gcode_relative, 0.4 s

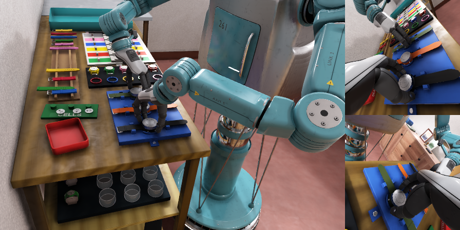R 398 -118 837, 0 0 -100, -25 97 0, 50, tips 15 14 124, 24 79 125, 6 79 125. L 435 58 835, 0 0 -100, -25 97 0, 52, tips 16 -13 124, 24 -79 125, 6 -81 125. Base. Camera 735 593 1297, -47 -67 -57, -86 51 11

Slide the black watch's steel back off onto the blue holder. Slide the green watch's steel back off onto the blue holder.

T1 G91 G1 X-0.5 Y-0.2 Z0.1 A0.0 B0.1 C-22.0 S41.3
T1 M100 (thumb) -0.1 6.8 0.0
T1 M100 (index) 0.0 -4.2 0.0
T1 M100 (middle) 0.0 -5.0 0.0
T2 G91 G1 X-0.1 Y0.4 Z0.9 A-0.4 B0.1 C-22.1 S41.7
T2 M100 (thumb) -0.1 -6.0 0.0
T2 M100 (index) 0.1 5.8 0.0
T2 M100 (middle) 0.0 9.8 -0.4
